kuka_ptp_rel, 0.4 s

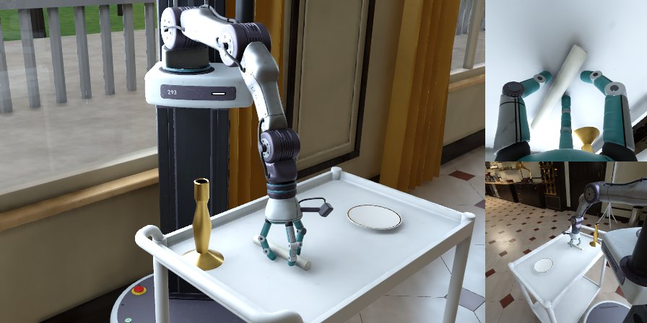R joints -31 83 65 19 76, 477 254 726, 18 11 -98, 70 -71 5, 45, tips 0 -30 123, 25 15 123, -24 14 122. Torso joints 672. Camera 1453 179 1302, -93 -2 -36, -3 100 2

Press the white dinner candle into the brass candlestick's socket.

PTP_REL {A1 0.03, A2 -0.66, A3 0.83, A4 -0.20, A5 -0.02}
GRIP(46.0)
